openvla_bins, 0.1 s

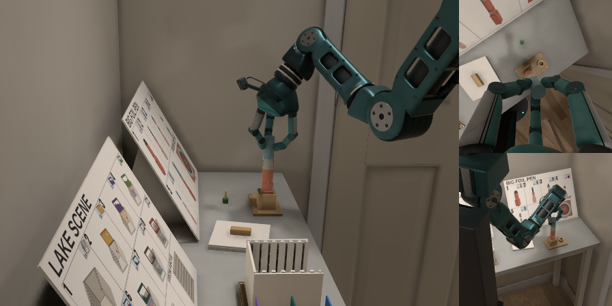R 91 -25 1180, -13 82 56, 85 -19 48, 19, tips 0 -15 151, 17 10 151, -16 9 150. Base. Camera 511, 3 -95 -31

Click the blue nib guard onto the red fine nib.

128 125 127 128 128 128 9 128 123 130 134 131 131 123 131 131 128 128 128
